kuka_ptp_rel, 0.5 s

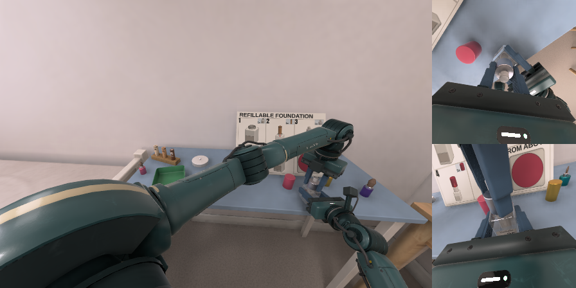R joints 36 -1 -34 73 -135 28 -26, 636 96 798, 68 71 -21, 72 -69 0, 44. L joints 83 0 -58 34 -121 102 14, 626 90 841, -1 1 -100, -24 -97 -1, 34. Torso joints 256. Base. Head 44 27. Camera 94 64 1213, 63 62 -46, 70 -71 0

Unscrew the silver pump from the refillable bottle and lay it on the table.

R: PTP_REL {A1 -0.03, A2 -0.02, A3 0.08, A4 0.22, A5 -0.20, A6 0.16, A7 0.16}
R: GRIP(20.5)
L: PTP_REL {A1 -1.82, A2 -0.64, A3 6.56, A4 1.47, A5 -6.66, A6 2.08, A7 61.83}
L: GRIP(23.6)
